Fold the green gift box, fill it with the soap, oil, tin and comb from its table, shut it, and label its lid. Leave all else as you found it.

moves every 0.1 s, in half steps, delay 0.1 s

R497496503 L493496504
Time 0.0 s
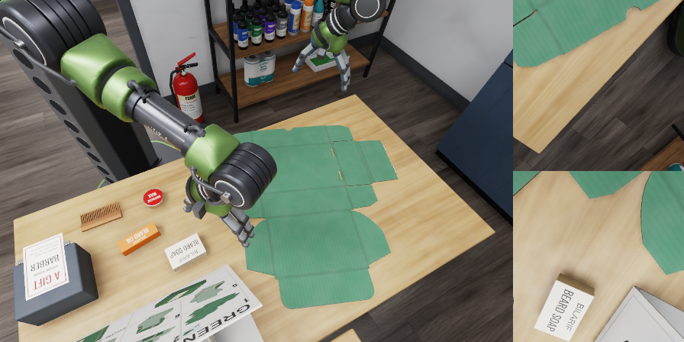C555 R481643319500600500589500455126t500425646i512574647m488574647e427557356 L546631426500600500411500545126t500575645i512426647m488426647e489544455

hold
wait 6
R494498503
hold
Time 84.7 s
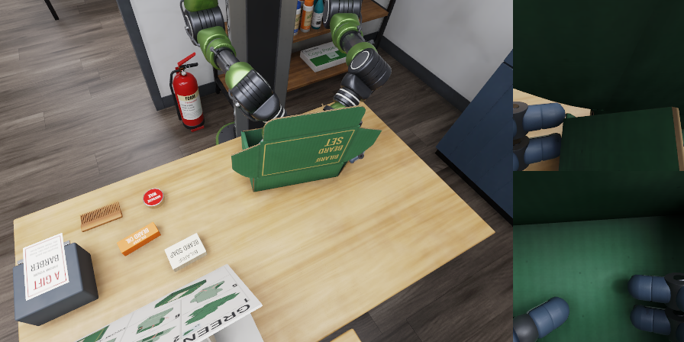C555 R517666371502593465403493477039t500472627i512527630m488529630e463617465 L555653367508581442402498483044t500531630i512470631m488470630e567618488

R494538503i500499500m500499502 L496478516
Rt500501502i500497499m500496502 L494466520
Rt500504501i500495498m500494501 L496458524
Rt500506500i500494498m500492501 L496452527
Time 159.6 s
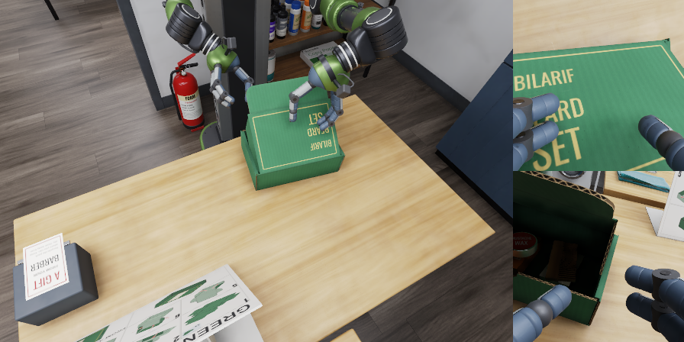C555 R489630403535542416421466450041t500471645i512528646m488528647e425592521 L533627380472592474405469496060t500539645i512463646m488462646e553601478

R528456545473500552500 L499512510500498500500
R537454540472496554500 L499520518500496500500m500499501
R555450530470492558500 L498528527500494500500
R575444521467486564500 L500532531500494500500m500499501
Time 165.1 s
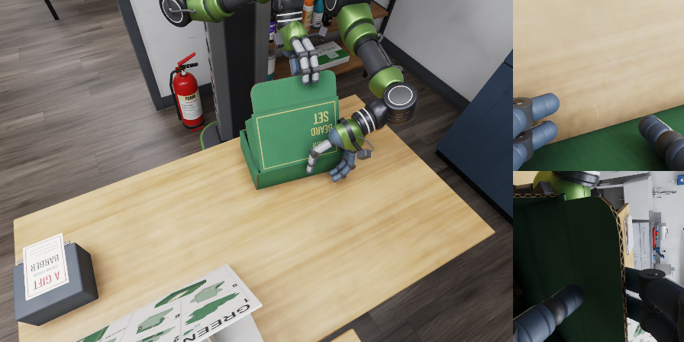C555 R530609392526538411511408463020t500481646i512518647m488518646e448605473 L545657362462587469410457492060t500539645i512463646m488461647e560593462

Rt500505500i500495500m500495500
Rt500505500i500495500m500495500 Lm500501500
Rt500505500i500495500m500495500
Rt500505500i500495500m500495500
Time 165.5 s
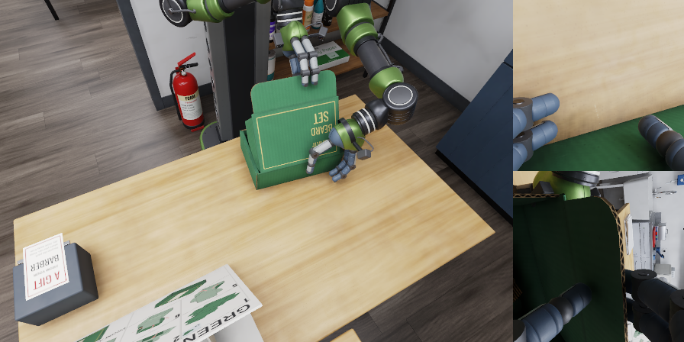C555 R530609391526538411511408463010t500487646i512513647m488514647e448605473 L545657362462587469410457492060t500539645i512463646m488461647e560593462

Rt500505500i500494500m500500499
Rt500505500i500499500m500501500
Rt500506497i500495498m500495498
Rt500516491i500486493m500484494 Lm500501500
Rt500525483i500476487m500475488
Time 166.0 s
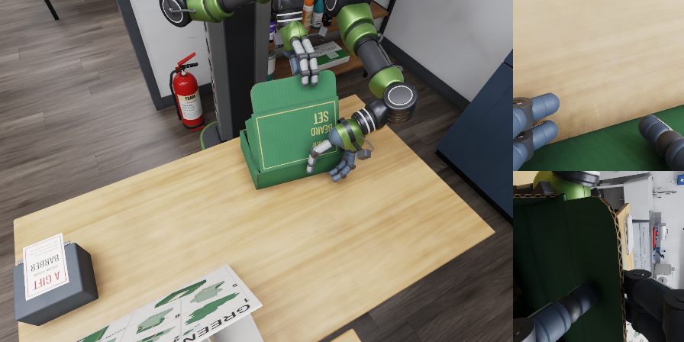C555 R530609392526538411511408463004t500492646i512511647m488513647e448605473 L545657362462587469410457492060t500539645i512463646m488462647e561593462

Rt500527482i500475486m500475487
hold
R497500506487500496500t500525484
R496508510469500491500
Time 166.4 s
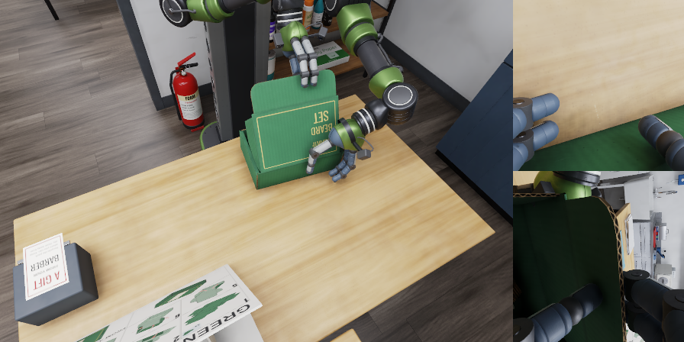C555 R530609392526538411511408463000t500494643i512509646m488510646e448605473 L545657362462587469410457491060t500539645i512463646m488462647e560593462

R494514514452500486500
R493516516443500483500
R493520518439500481500
R494526520436498481500 Lm500499500
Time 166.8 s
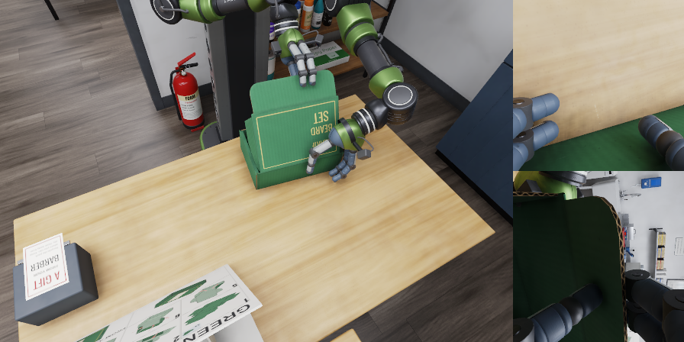C555 R529611393527516405505401485000t500494643i512509646m488510646e439605478 L545657362462587469410457491060t500539645i512463646m488462647e560593462

R494536523443498483500
R494546525455498486500
R496554521470498490500
R499558516480498494500
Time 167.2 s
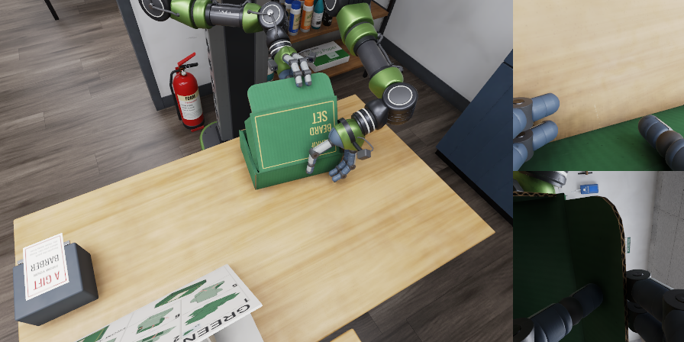C555 R528616396527482405495402518000t500495643i512510646m488510646e431605480 L545657362462587469410457491060t500539645i512463646m488462647e560593462

R501560501489498497500t500523486i500474485m500475486 Lm500501500
R504560484493498499500t500519489i500473485m500473486
R506550477496500499500t500516491i500470484m500471485 Lt500501501
Rt500518488i500473486m500473487
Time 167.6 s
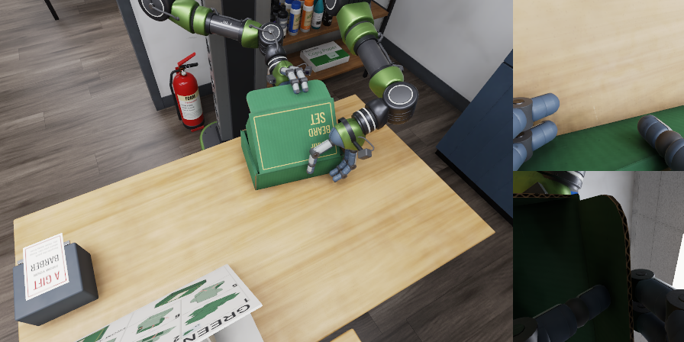C555 R528625398528471408491404528000t500500640i512512647m488513647e431605479 L545656362462587468410457491060t500539645i512463646m488461647e561592461

R501516484
Rt500523484i500474487m500475487
L497504508500502500500
hold
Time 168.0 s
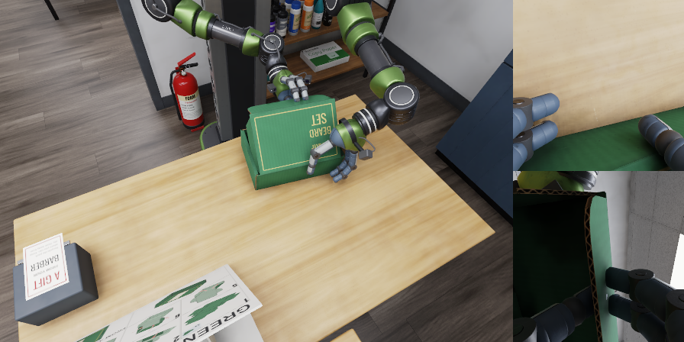C555 R529628396528469409491405529000t500497642i512512647m488512647e433605479 L545656361462587468410457491060t500539646i512463646m488462647e561592461

Lt500500499
R499504493506502503500t500518489i500480492m500480492 L496504507
R499508493516502504500t500506497i500493498m500493498 Lm500501499
R499512493527502510500t500499500i500501500m500501500
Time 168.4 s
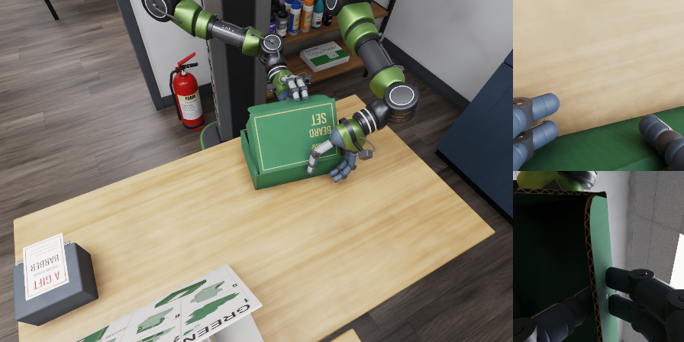C555 R529628396528469409491405529000t500497642i512512647m488512646e433605479 L545656362461587468410457491060t500539646i512463646m488462647e561592461

R499514493535502510500t500498500i500501500m500502500
R499512496540502511500t500498499i500502499m500502499 Lm500501500
R497510497540500511500t500497499i500501499m500502499
R499510499540500511500t500484501i500508499m500509499
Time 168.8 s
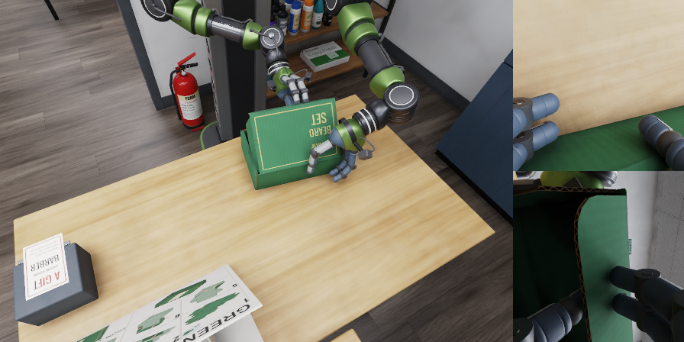C555 R529631396528486405496401513007t500494643i512518648m488518647e433605479 L545656362461587469410457491060t500539645i512463646m488463646e561592461

R499510499540500511500t500474502i500512499m500513499
R500508497540500511500t500475502i500511498m500513499 Lm500500501
R499506499540500511500t500488501i500507498m500509499
R497502506540500511500t500498500m500504499 Lt500500501
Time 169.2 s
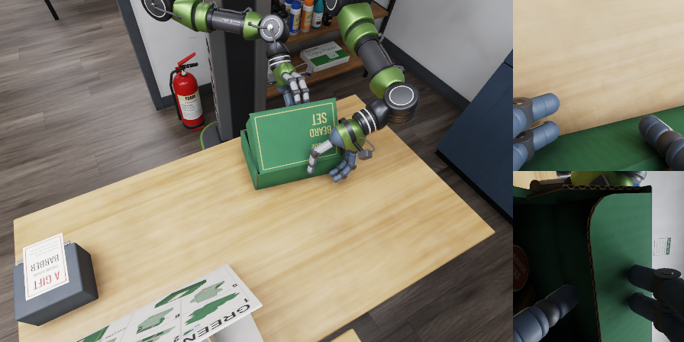C555 R529633396529509405502400492043t500472645i512532647m488533647e433605480 L545656362461587469410457491060t500539645i512463646m488463646e561592461

R490496527532500510500i500498499m500500499
R483490551524500507500t500502500i500494499m500496500
R476484578i500492499m500495500 Lt500499500
R471474590508500503500i500492500m500494501 Lm500499500
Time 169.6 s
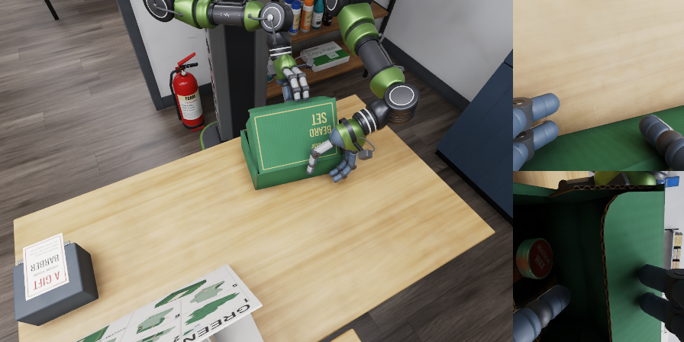C555 R528633400528527408508404474051t500470645i512537646m488538645e434605479 L545656362461587469410456491061t500540646i512463646m488462647e561592461

R473450589506500503500i500493501m500495501 Lm500499500
R479424572508500503500i500494501m500495501
R487406544511500503500i500497501m500496501 Lt500499500
R496402518511500503500m500497500 Lm500501500
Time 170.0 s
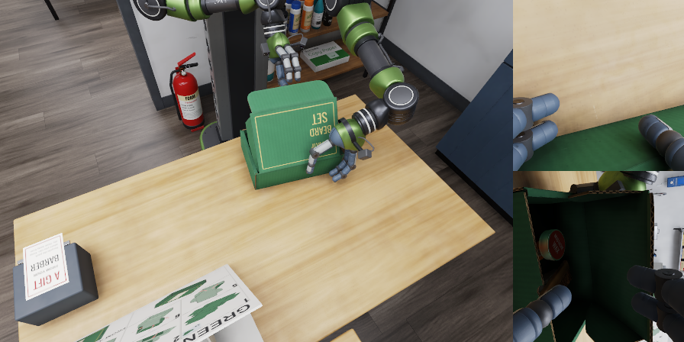C555 R523625414527532409509405469043t500471645i512529646m488532646e427604480 L545656362461587469410457491060t500539646i512463646m488461647e561592461

R500428503i500501501
R500462500504500501500i500501500
R499488501
Lt500498500
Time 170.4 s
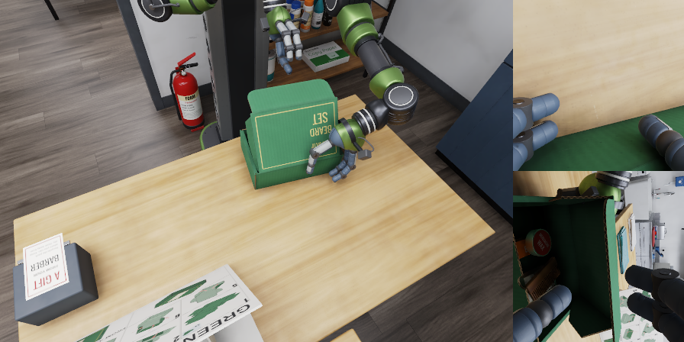C555 R523613416527537411510407464041t500471645i512528647m488529647e431605479 L545657362461587469410457491060t500539646i512463646m488462647e561592461

hold
hold
R506470477503502500500 L497500500
R511442452507504501500 L494500500500502500500t500499499
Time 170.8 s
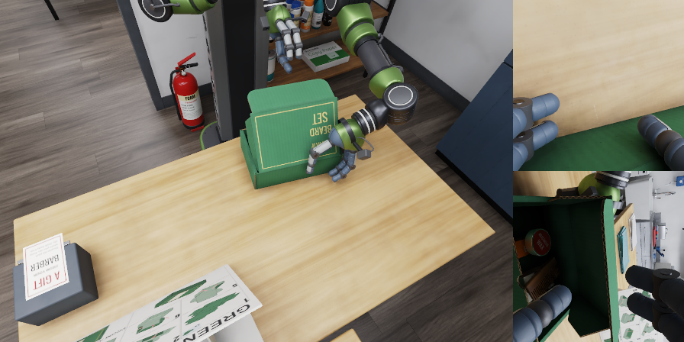C555 R523612416527538411511407464041t500471645i512529646m488529647e431605479 L545657362461587469410457491059t500539646i512463646m488462647e561592462

R521430422511506503500 L493500499m500501499
R527444405514504503500
R529480401514500506500 L497498500499502499500
R523516412513498504500 L499498501t500501500
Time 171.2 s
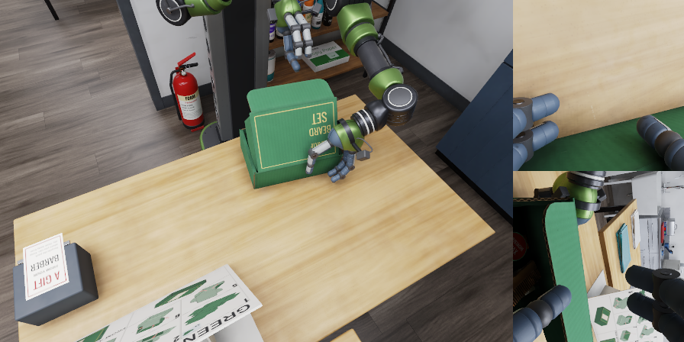C555 R527603403524544413511410457041t500471645i512529646m488529647e445606475 L544657362461587469410456492058t500538645i512463646m488463646e561592461

R513544448516498504500
R501556484516500504500
R496560510514500503500 Lt500501501m500499501
R494564520511500503500
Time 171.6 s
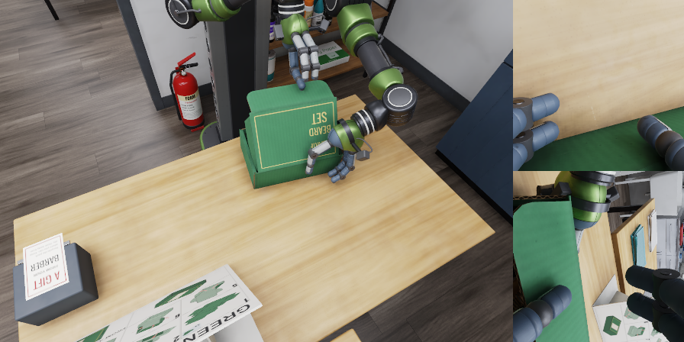C555 R529610394523553418514415449041t500471645i512529646m488529647e453605470 L544657362461587469410457493059t500538645i512463646m488463646e560592461

R494564517514500503500t500499501
R496564513518500504500t500498501
R499564504523500506500t500497501 Lt500501500m500501500
R500564497524500507500t500496501
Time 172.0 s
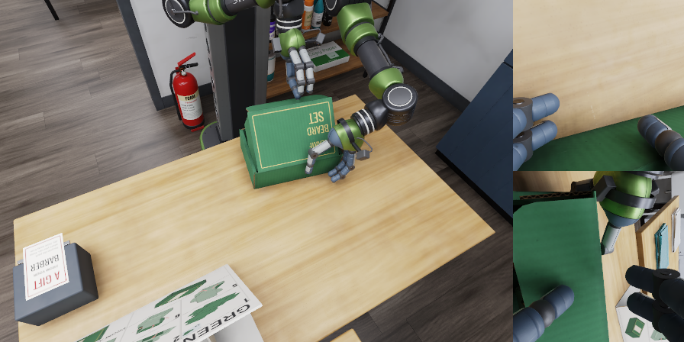C555 R528621397522561423516420442039t500473645i512529646m488529647e450605471 L544657362461587469410457493060t500539646i512463646m488461647e561592461

R503562489524500507500
R503558486524500507500
R503552489517500506500t500498501 Lm500501500
R499548496511500503500
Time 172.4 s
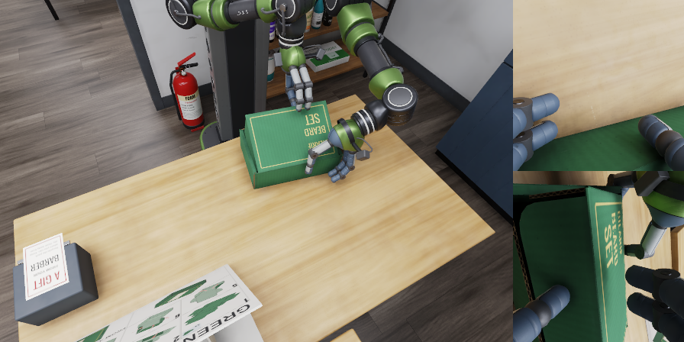C555 R529632396519572433519431430043t500469645i512529646m488529647e453605468 L544657362461587469410457493060t500539646i512463646m488462647e561592461

R497542506
R494536511503500500500t500501501 Lm500501500
R493520521
R491508528499500499500t500502500
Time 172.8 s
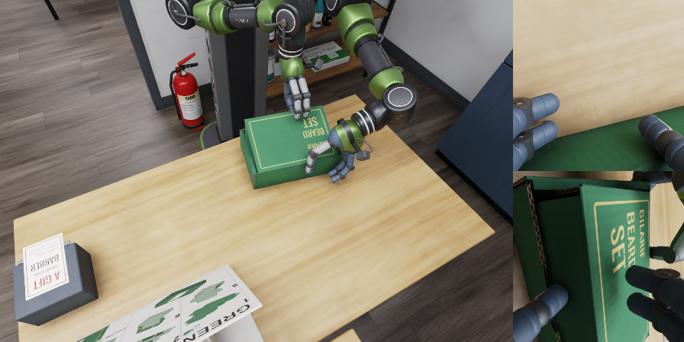C555 R528639397518575436520434428044t500468646i512529646m488529647e453605468 L544657362461587469410457492060t500539646i512463646m488462647e561592461

R490510535 Lm500501500
R490520535
R490534530497500500500t500501499
R491546523
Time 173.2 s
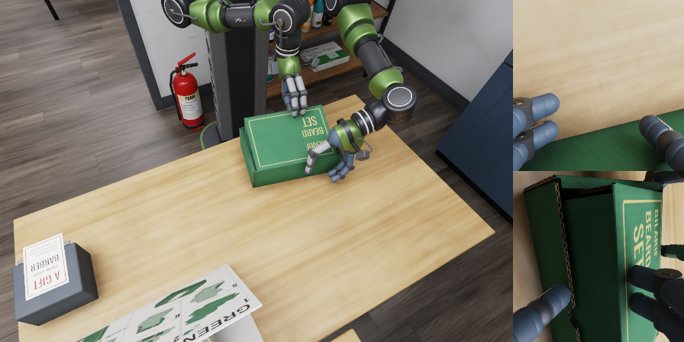C555 R527642402518574436520433428044t500470646i512530647m488530647e449605471 L544657362461587469410457493060t500540646i512463646m488462647e560592461

R494548514i500498500 Lm500499500
R497544508i500497500m500497500 Lt500499500
R497536506i500496500m500496500
R499530504
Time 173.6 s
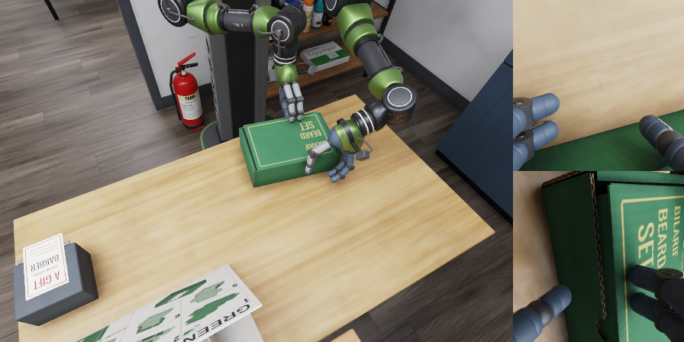C555 R526650404518574435520433429043t500470645i512531647m488531647e447605473 L544657362461587469410457493060t500539646i512463646m488462647e560592461

R499518504
Ri500496499m500496499
R499506501
Ri500495499
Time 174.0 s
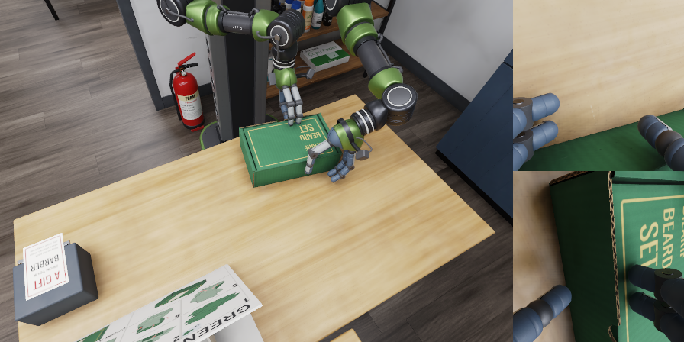C555 R526652405518573435519432429043t500470645i512531647m488531647e446605474 L544657362461587469410457493060t500539646i512463646m488462647e560592461

Ri500494499m500494499
hold
R493490501t500493500i500501499m500501499
R484466501i500502499m500502499
R453450493i500503499m500503499
R414454478500498500500i500504500m500504500
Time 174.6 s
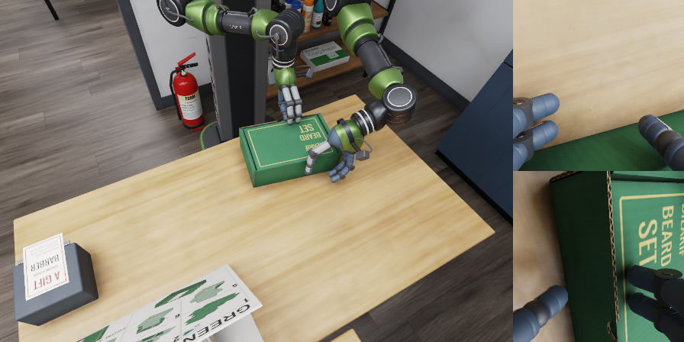C555 R525651405518574435520433429047t500466645i512530646m488530646e445606474 L544657362461587469410457493060t500539646i512463646m488462647e560592461

R376470466500496500500i500503501m500503501
R357480458500496500500
R352482456500496500500
R352482456
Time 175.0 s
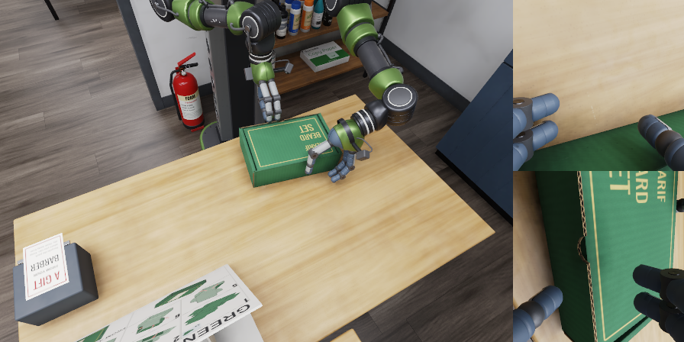C555 R507644399520574436521433429054t500464645i512534647m488534647e437605481 L544657362461587469410457493060t500539646i512463646m488462647e560592461

R353482454499496501500
R355484450499496501500
R356484446499496501500
R357484442499496501500
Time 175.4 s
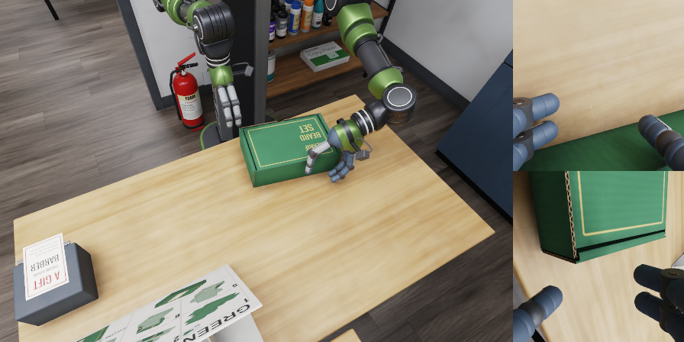C555 R482641391522574437523433429054t500464645i512535647m488535647e435604490 L544657362461587469410457493060t500539646i512463646m488462647e560592461

R360484436499496501500
R360484430499496501500
R363484425497496503500
R365484420497496503500
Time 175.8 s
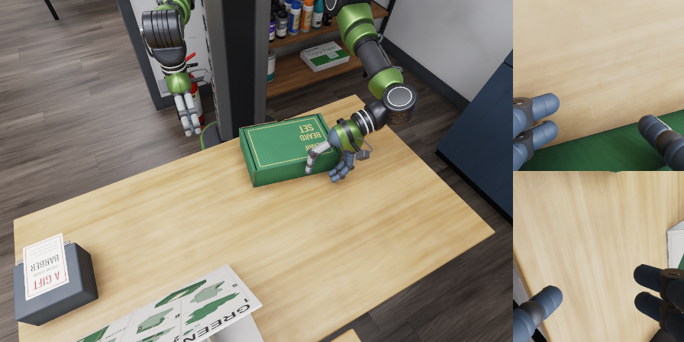C555 R457639380524574437525433430054t500464645i512535647m488535647e441605487 L544657362461587469410457493060t500539646i512463646m488462647e561592461

R367484415499496501500
R370484412499494501500
R374484408497494500500
R377486405497494500500
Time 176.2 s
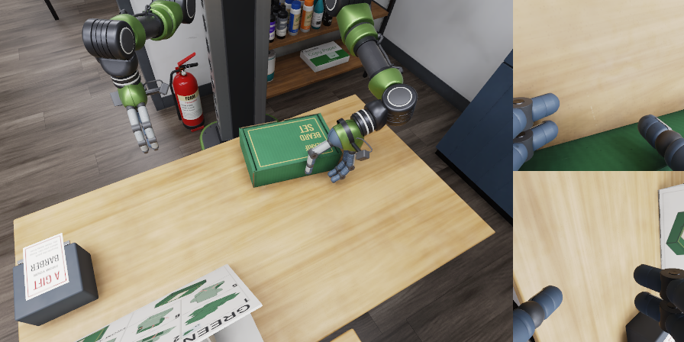C555 R434636366526574438528432432054t500464645i512535647m488535647e441605471 L544657362461587469410457493060t500539646i512463646m488462647e560592461

R379486403497496500500
R379484403499496501500
R382484403499496501500
R383484402499494501500
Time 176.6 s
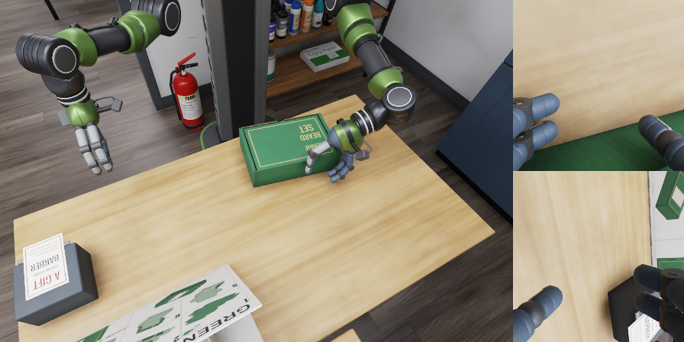C555 R413635349529573438530431434054t500464645i512535647m488535647e432602450 L544657362461587469410457493060t500539646i512463646m488462647e560592461

R389484408497494500500
R398484418
R427488440499498501500
R459492467
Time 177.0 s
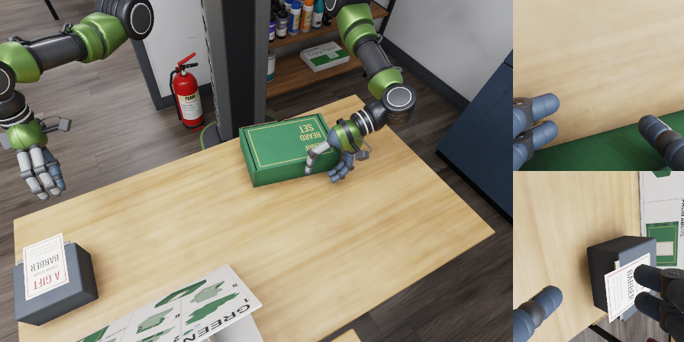C555 R393632332532572438532431435054t500464645i512535647m488535647e420591432 L544657362461587469410457493060t500539646i512463646m488462647e560592461

R486494489499500501500
hold
R503496503
hold
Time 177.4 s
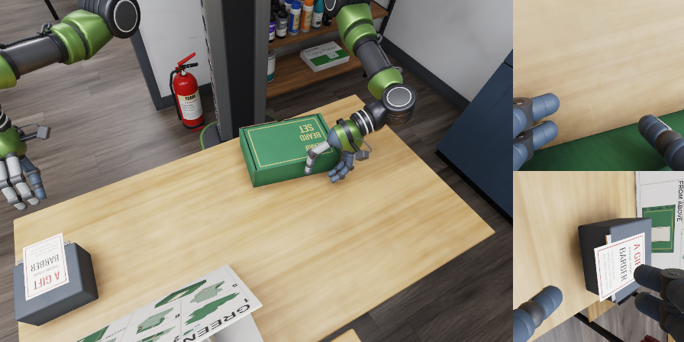C555 R388631327532572438532430436054t500464645i512535647m488535647e416587427 L544657362461587469410457493060t500539646i512463646m488462647e560592461

hold
hold
R503498503
hold
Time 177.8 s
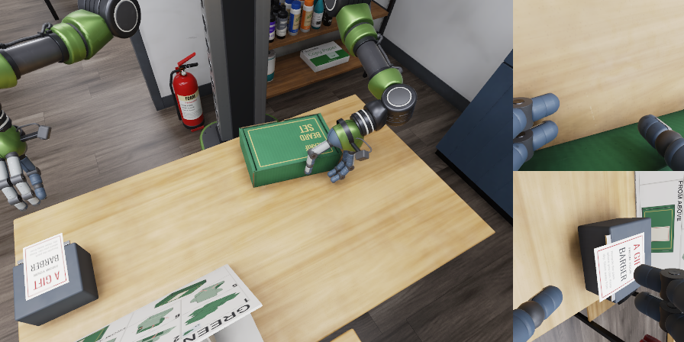C555 R388632327532572438532430436054t500464645i512535647m488535647e416588427 L544657362461587469410457493060t500539646i512463646m488462647e560592461

hold
R494532489486500494500t500508500i500491500m500491500 L516476496t500495500i500505500m500505500
R485564473473500487500t500512500i500488500m500488500 L530452490500502500500
R485586453466500483500t500512500i500488500m500488500 L541424493501502499500t500495500i500505500m500505500
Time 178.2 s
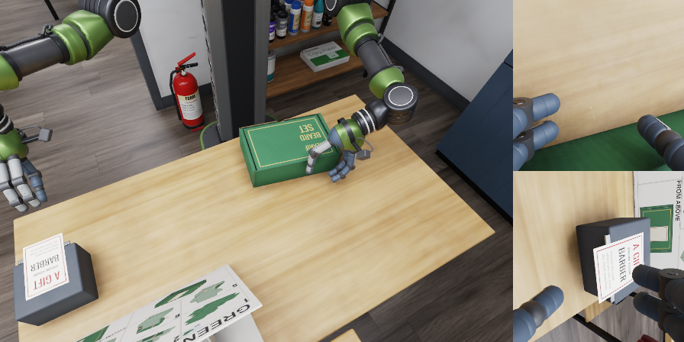C555 R388634326533569435531427439048t500467645i512531647m488531647e416588427 L545655361461587469410457493056t500537646i512464647m488463647e561592461

R493582436468500484500t500512500i500487500m500487500 L537410509504504496500t500495500i500505500m500505500
R512558429477500489500t500512500i500487500m500487500 L506398534513504484500t500495500i500505500m500505500
R526530429t500512500i500488500m500488500 L469402559520506475500t500495500i500505500m500505500
R524510451t500504499i500496499m500496499 L445448575526506469500t500495500i500505500m500505500
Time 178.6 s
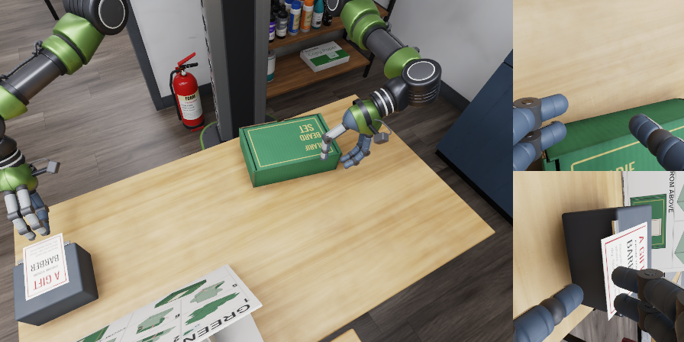C555 R387647314539554425524416452018t500482646i512516647m488517647e412583423 L549640363465590474408462493045t500531646i512470647m488469647e562592462

R514500477499502501500t500514494i500488495m500488495 L442502575526504469500t500494500i500505500m500506500
Rt500503499i500497499m500497499 L460524554518504479500t500494500i500505500m500506500
Rt500512496i500490497m500490497 Lt500494500i500505500m500506500
Rt500517492i500485494m500485494 Lt500494500i500505500m500506500
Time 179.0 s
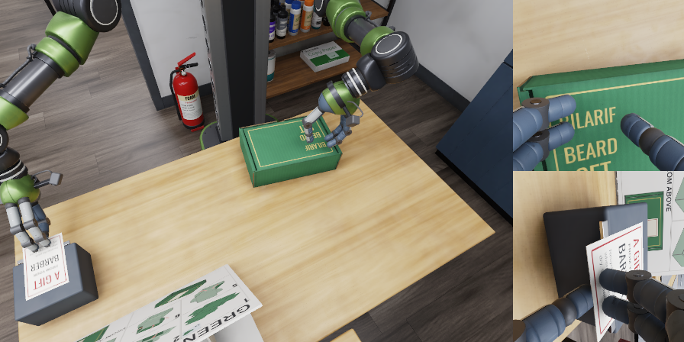C555 R389648310539553424524415453003t500490643i512509645m488510645e411578417 L541638375480597487403479492032t500525646i512475647m488475647e555597468

Rt500519489i500484492m500484492 Lt500494500i500505500m500506500
Rt500515492i500485493m500485493 L501500501t500494500i500505500m500506500
Rt500511495i500487495m500488495 Lt500494500i500505500m500506500
Rt500509496i500489496m500489496 Lt500494500i500505500m500506500
